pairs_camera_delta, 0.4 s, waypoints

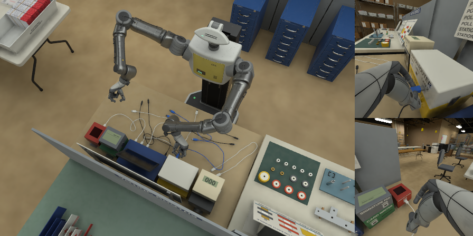R -400 -111 1864, 7 84 54, -100 6 3, 13, tips 16 30 122, 18 72 123, 7 47 80, -11 43 71. L 2 248 1796, -28 83 48, -88 -42 22, 1, tips 18 -38 121, 19 -63 123, 7 -49 67, -12 -46 60. Base. Camera 1838, -5 -43 -90

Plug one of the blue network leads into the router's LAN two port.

R: position x=+0 y=+0 z=+0 grip=+1 thumb thumb_x=+0 thumb_y=+0 thumb_z=+0 index index_x=+0 index_y=+0 index_z=+0 middle middle_x=+0 middle_y=+0 middle_z=+0 ring ring_x=+0 ring_y=+0 ring_z=+0 | L: position x=-1 y=+2 z=-1 grip=-1 thumb thumb_x=+5 thumb_y=-36 thumb_z=-21 index index_x=+8 index_y=+35 index_z=-28 middle middle_x=+0 middle_y=+0 middle_z=-1 ring ring_x=+0 ring_y=+0 ring_z=+0 | base forward=+0 left=+0 turn_left=+0.0
